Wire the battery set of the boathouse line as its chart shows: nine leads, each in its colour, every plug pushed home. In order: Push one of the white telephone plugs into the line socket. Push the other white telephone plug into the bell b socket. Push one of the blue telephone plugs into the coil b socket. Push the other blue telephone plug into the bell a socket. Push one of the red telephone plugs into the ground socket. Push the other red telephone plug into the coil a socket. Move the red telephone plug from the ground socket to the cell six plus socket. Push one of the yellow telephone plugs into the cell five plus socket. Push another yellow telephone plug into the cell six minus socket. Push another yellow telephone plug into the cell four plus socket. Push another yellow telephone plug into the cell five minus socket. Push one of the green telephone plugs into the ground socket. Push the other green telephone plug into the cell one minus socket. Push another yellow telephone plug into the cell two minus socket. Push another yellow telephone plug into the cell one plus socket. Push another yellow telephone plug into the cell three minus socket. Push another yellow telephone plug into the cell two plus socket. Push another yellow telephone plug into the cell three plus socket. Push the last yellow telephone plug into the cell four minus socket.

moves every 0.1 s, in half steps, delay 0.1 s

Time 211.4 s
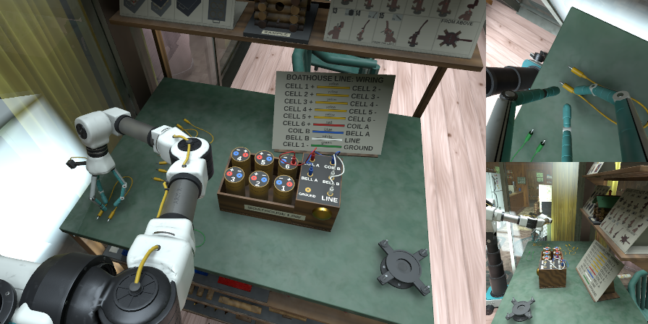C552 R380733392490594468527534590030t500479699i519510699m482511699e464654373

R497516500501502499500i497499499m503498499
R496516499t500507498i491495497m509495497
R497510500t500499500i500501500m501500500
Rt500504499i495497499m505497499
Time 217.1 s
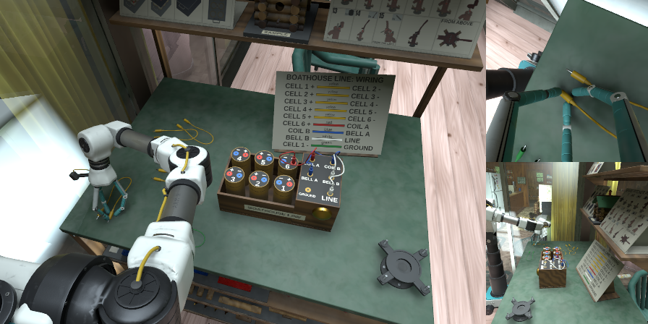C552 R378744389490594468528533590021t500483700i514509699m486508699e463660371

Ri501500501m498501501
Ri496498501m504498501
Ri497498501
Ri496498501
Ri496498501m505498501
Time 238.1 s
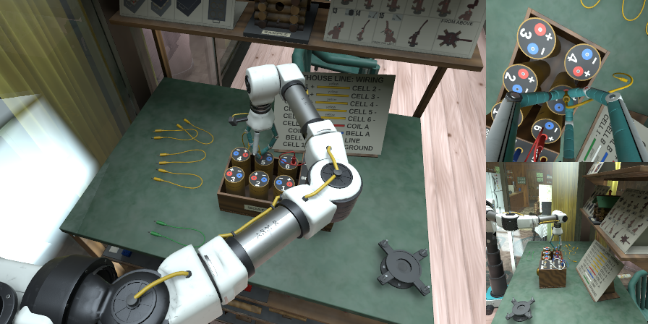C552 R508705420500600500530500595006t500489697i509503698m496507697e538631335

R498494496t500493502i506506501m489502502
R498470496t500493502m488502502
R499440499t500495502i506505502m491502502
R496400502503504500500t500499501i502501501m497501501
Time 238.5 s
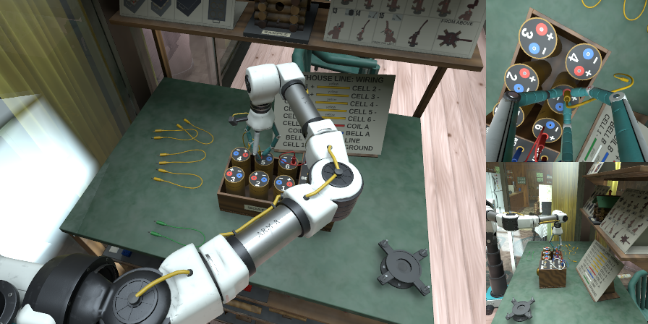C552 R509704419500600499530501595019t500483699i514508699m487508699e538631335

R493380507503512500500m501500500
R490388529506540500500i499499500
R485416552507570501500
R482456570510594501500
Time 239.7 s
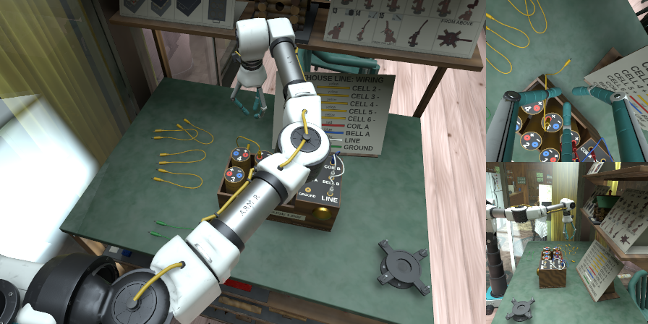C552 R503683448501599514600499500023t500482700i515508700m485509700e523623352

R483518569516606518500
R486528557515606519500
R488540543515606522500
R490554526517604523500
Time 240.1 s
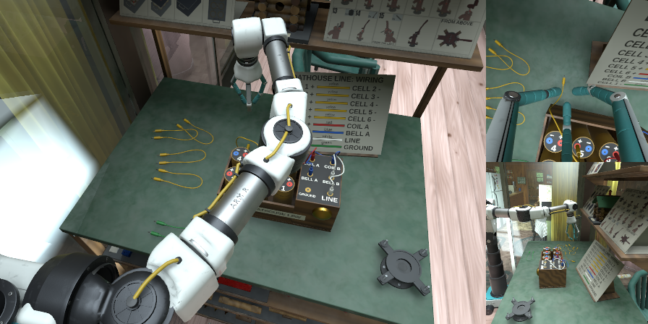C552 R501686461502598521582510443023t500482700i515508700m485509700e515624358

R494568513518604525500
R496586502517604526500e525548479
R497602494515600528500e525552479
R495622490512582525500
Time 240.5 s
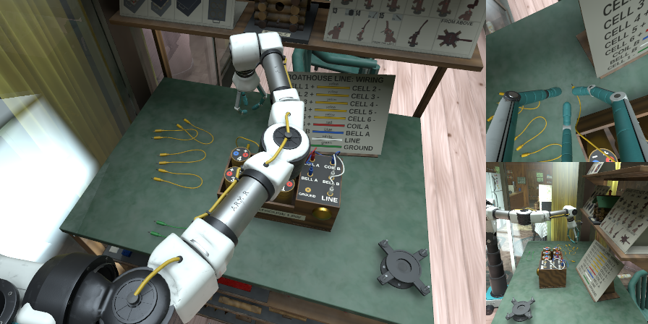C552 R500696465503596528533526409023t500482700i515508700m485509700e517630357

R495634490509560519500
R497640489506534511500
R497636492
R497616492
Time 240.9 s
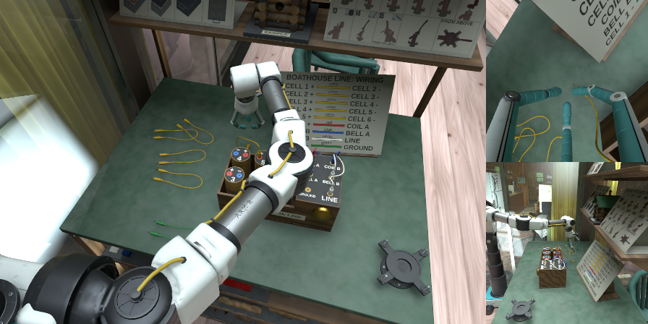C552 R500718464504595532492533406022t500482700i515508700m485509700e519641354

R495590493
R497554494
hold
hold
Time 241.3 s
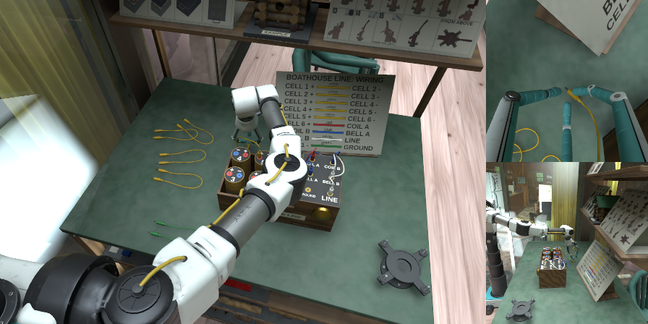C552 R500735464504594533490533406023t500482700i515508700m485509700e517649354

hold
hold
R492516490501504501500
R488532484501508501500
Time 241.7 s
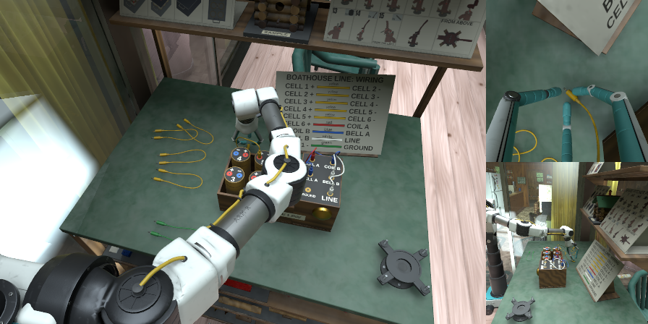C552 R500736464504594533490533406022t500482700i515508700m485509700e517649354

R489540482
R494532489
R497524494500502500500
R497520497
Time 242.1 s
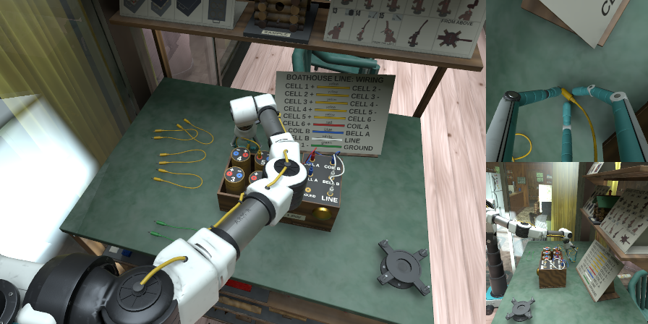C552 R499742462504594534487534407022t500482700i515508700m485509700e517652353

hold
hold
hold
hold
Rt500501499i495497500m505497500
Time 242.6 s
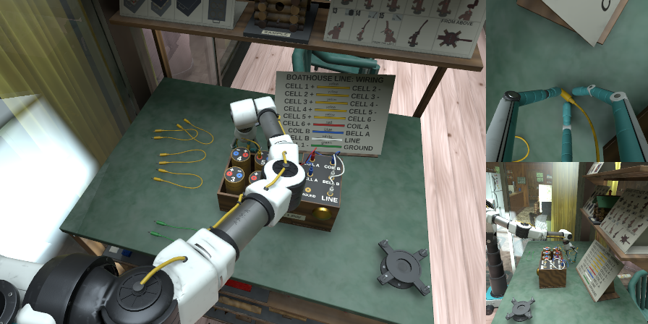C552 R499744462504594534486534407023t500482700i515508700m485509700e517653353

Ri495498500
Ri495498500m505497500
Ri497499500m502499500
Rm503499499
Ri497498499m504498499
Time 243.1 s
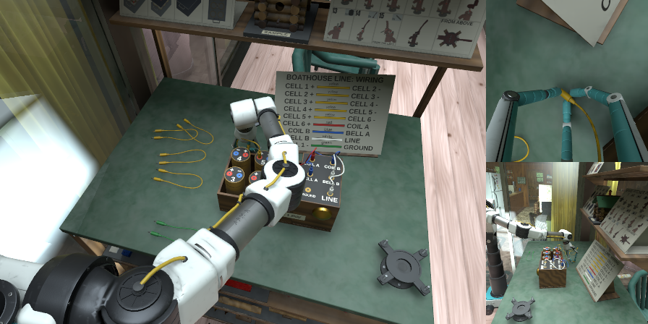C552 R499744461504594533486534407016t500482699i511506700m489506700e517653353

Ri496498498m505498498
Ri495497498m506497498
Ri494498498
Rm506498498
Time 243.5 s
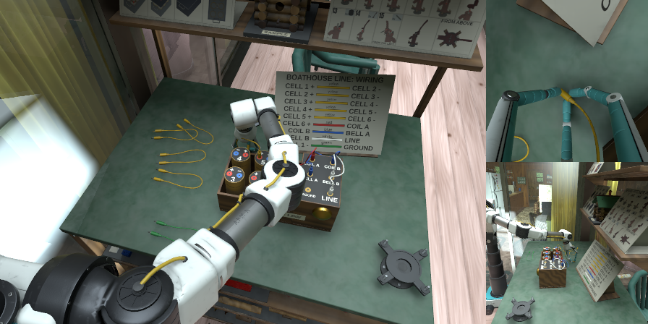C552 R499744461504594533486534407014t500482699i510505700m490505700e517653353

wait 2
Rt500504501i499501500m501501500
Rt500503501
Rt500503501i498502500
R497502497t500504500i496501499m503500499
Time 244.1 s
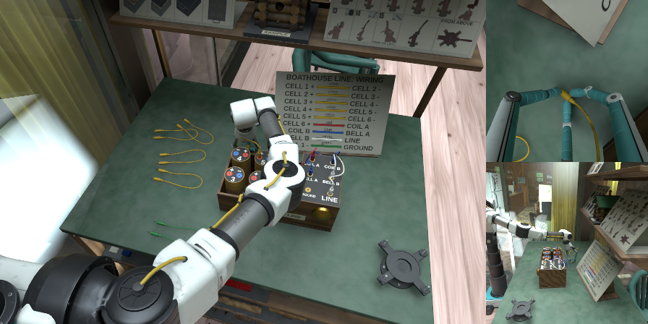C552 R499744462504594534486534407015t500483700i511506700m490506700e517653353

Rt500506499i495500499m504499499
Rt500507498i495498498m505498498
hold
hold
hold
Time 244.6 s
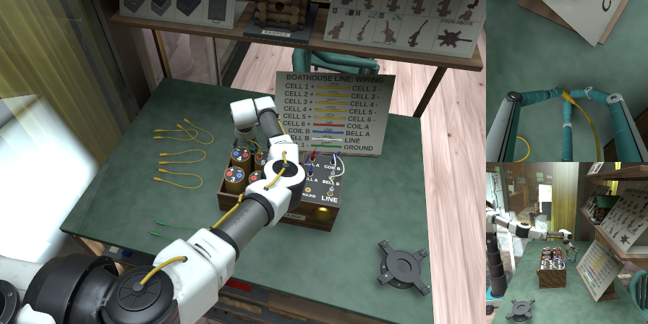C552 R499744462504594534486534407014t500485700i510507700m490507700e517653353

R497486500495468482500i495496498m505496498
R497470503491434465500t500509497i491493496m510494496
R493464507486408450500
R493468507485400445500t500504499i493496498m507496498
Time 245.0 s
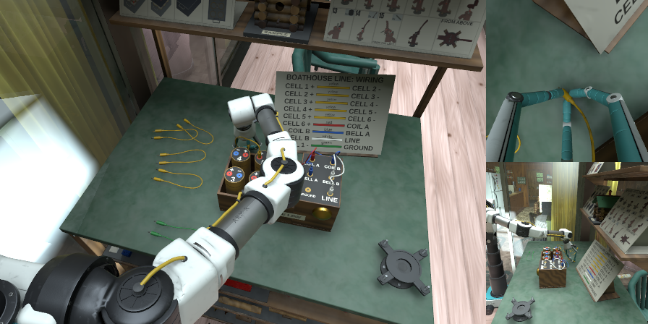C552 R499742462508594533510532406009t500489699i510505699m490505699e516651354

R493480507482398446500
R496490507479398446500
R496496507475398447500t500504499
R495498509472400447500
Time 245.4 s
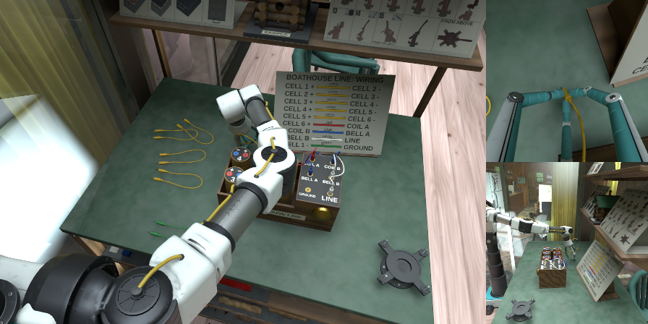C552 R499739463519593531568510427009t500489699i510505700m490505700e512647358

R495498509469400448500i493497497
R496498507466400448500m507497497
R496498507464400448500
R496498510461402448500
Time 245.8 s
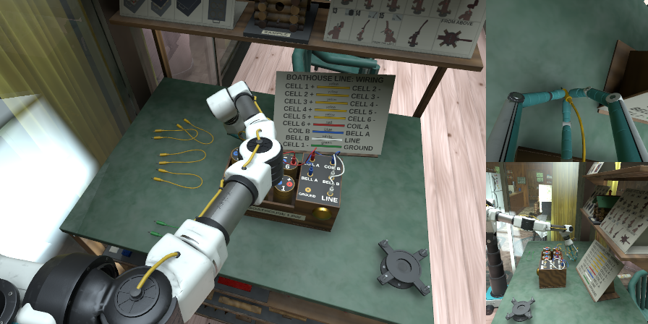C552 R499739465530591528594476477008t500489699i509505699m491504699e505645363

R495500509458404448500
R496500507457410452500
R496502504469434466500
R496506502
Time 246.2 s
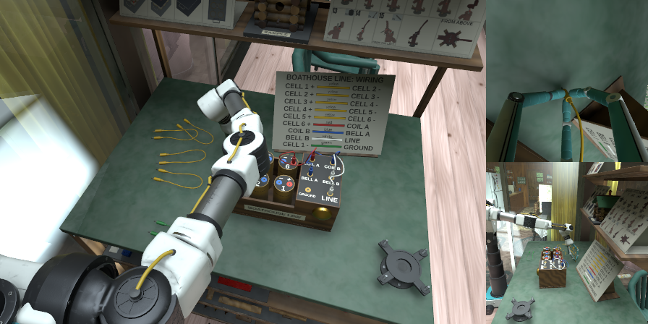C552 R500739467541587526580452536008t500489699i509505699m491504699e497643367

R494508495
R485508489
R481506485t500504499i492495497m509496497
R478506485i491494497m510495497
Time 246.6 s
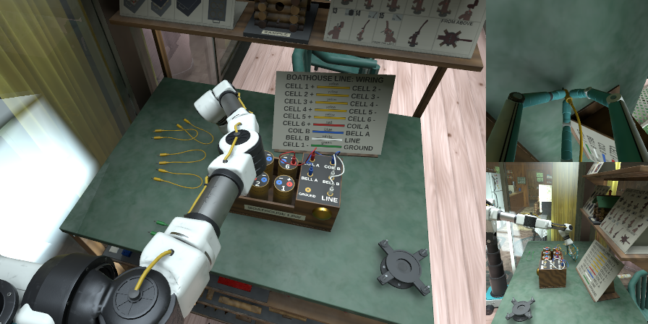C552 R499740466543586527573450546008t500491698i509506699m490505699e495643368

R478504485t500504499m511495497
R478502485
R484492488m509496497
R488482492499500501500t500502499i493496498m508497497
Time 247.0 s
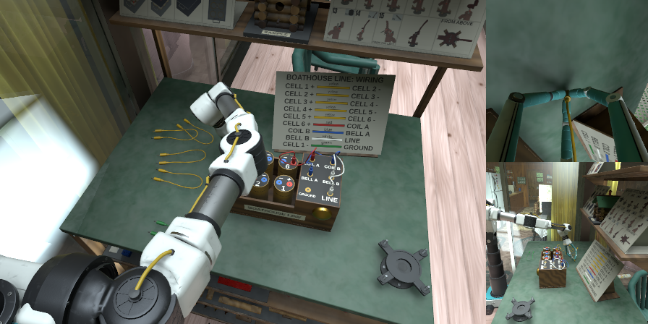C552 R496740464542586527574450545008t500491699i509505699m490504700e496643368

R497466497493500510500
R501454501487500520500
R507450504483500528500t500503499
R510456504482500529500
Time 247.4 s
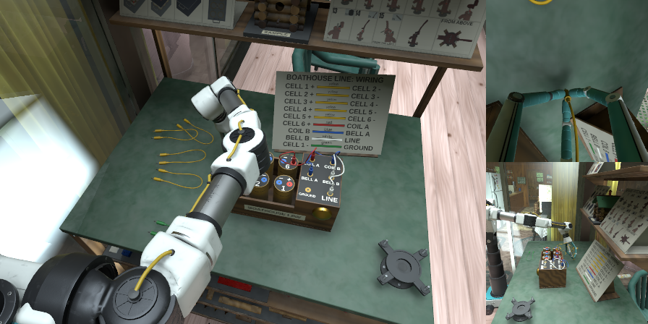C552 R495735464537590523577457547008t500490699i510504700m490504700e497641367

R506472503488500522500
hold
hold
hold
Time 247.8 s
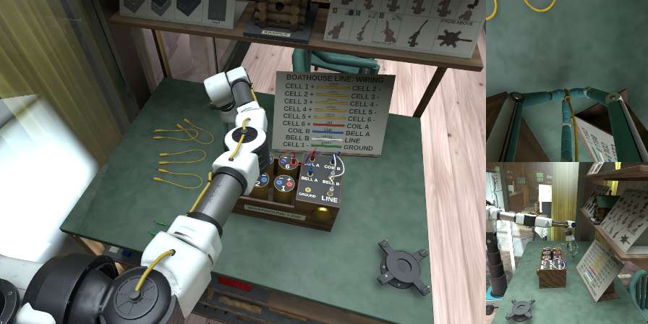C552 R495731464526595517581469550008t500490699i510504700m490504700e498640367

hold
R500470494494492503500
R501438487489482506500
R503398481482470514500
R503372473478462518500
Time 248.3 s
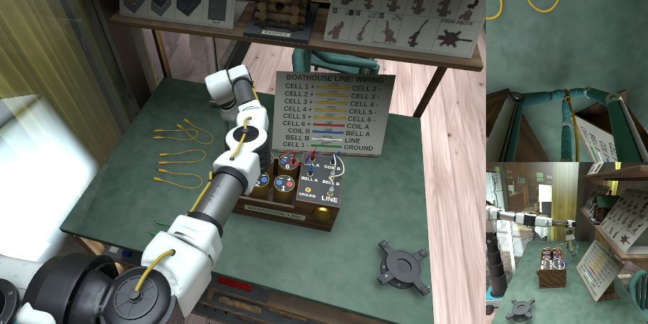C552 R496728464524596515580472554008t500490699i510504700m490504700e499639367

R506358467475456521500
R504352460478454521500
R504362442482450519500t500505499i491496497m509496497
R505374420489448515500t500505498i490495496m510496496
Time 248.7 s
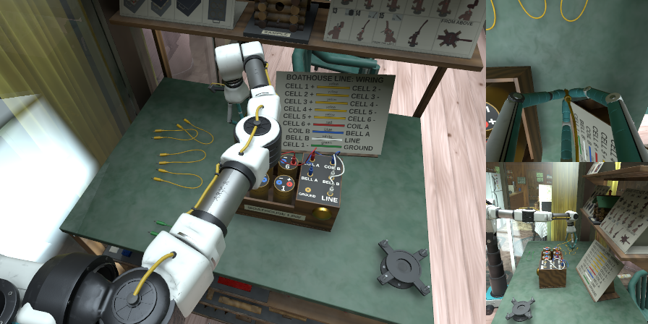C552 R496707459511599507567487573008t500490699i510504700m490504700e504629365

R505402391498446509500
R507426368504448501500
R506450351510450495500
R510464347512452492500
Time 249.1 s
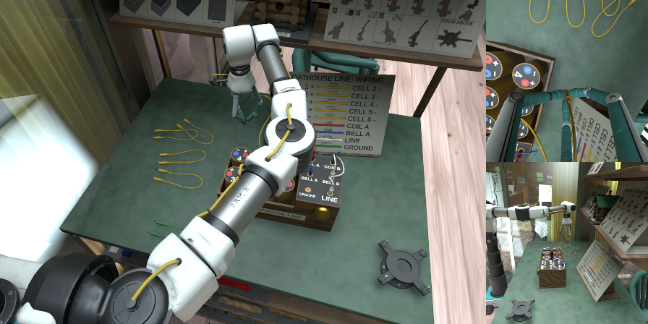C552 R497689443503600507542492590008t500490698i509504699m490504699e521622353

R530478357514454491500
R558490377511460491500
R596506422507472493500e566506392
R620518466503484497500
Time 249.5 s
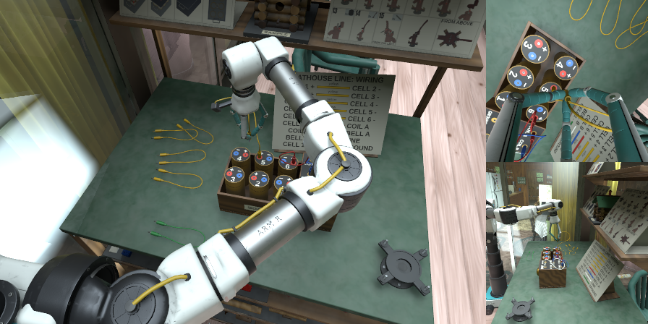C552 R502684420506598517516483597007t500490698i509504699m490504699e540621331

R632532501t500503500i493497498m507497498
R625544511
R586554497
R540558480
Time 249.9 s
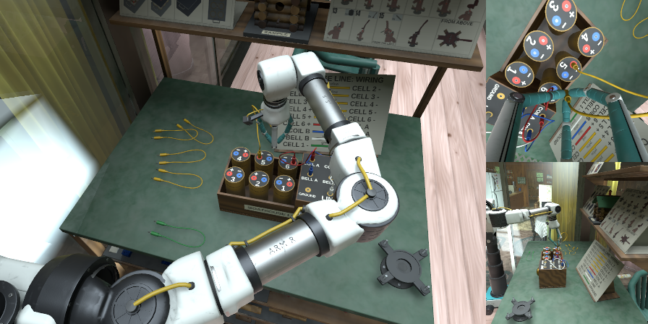C552 R522688417505598518509481598008t500490699i510504700m490504700e546623320

R507544477
hold
R497506494501500499500
hold
